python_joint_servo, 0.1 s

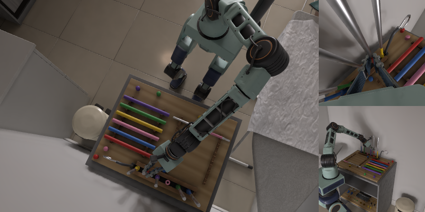R joints -53 58 -51 88 45 16 10, 732 155 150, 65 -17 -74, -28 -96 -4, 10. Torso joints 394. Base. Camera 647 159 1100, -17 -14 -97, -60 80 -1
arm.servo_j([-0.932, 1.017, -0.886, 1.542, 0.780, 0.281, 0.183])
arm.gripper.move(0.010)
torso.move(0.394)
base.move(0.000, 0.000, 0.000)

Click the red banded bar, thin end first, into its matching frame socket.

arm.servo_j([-0.927, 1.056, -0.926, 1.469, 0.760, 0.384, 0.214])
arm.gripper.move(0.000)
